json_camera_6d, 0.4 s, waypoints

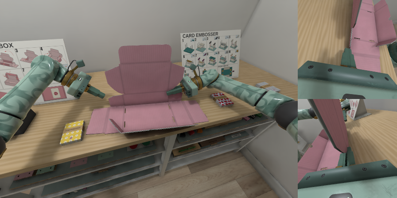R 98 -33 545, -95 30 9, -13 -62 78, 2. L -220 -17 516, 73 46 51, 6 69 -72, 0. Base. Head -16 42. Camera 407, 0 -74 -67
{"right": {"position": [0.098, -0.033, 0.545], "rotation": [-0.289, -0.727, -0.622, -0.126, -0.615, 0.778], "gripper": 0.002}, "left": {"position": [-0.220, -0.017, 0.516], "rotation": [0.686, -0.554, -0.472, 0.065, 0.692, -0.719], "gripper": 0.000}, "base": [0.000, 0.000, 0.000], "head": [-0.279, 0.734]}

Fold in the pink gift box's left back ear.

{"right": {"position": [0.098, -0.033, 0.543], "rotation": [-0.283, -0.717, -0.637, -0.129, -0.629, 0.766], "gripper": 0.000}, "left": {"position": [-0.174, -0.005, 0.531], "rotation": [0.672, -0.587, -0.453, 0.102, 0.678, -0.728], "gripper": 0.000}, "base": [0.000, 0.000, 0.000], "head": [-0.277, 0.734]}
